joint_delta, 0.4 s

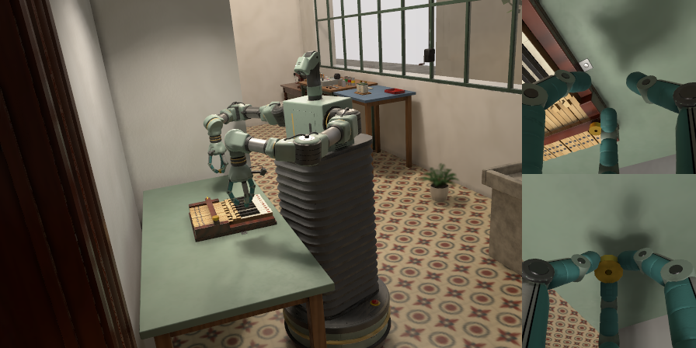R joints 65 86 -66 127 -127 109 -97, 326 -425 125, 0 0 -100, 20 -98 0, 20, tips 0 -18 145, 16 9 145, -16 9 145. L joints 89 28 -83 96 -131 119 102, 513 114 160, 0 0 -100, 27 96 0, 39, tips 0 28 147, 24 -14 147, -24 -14 147. Torso joints 350. Base. Camera 1261 1468 771, -50 -81 -31, -82 56 -12

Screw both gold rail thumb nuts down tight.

R611300418425446568212485t500520489i475486484m525486484 L443331564274379543962501i500500500m500500500 B500500500
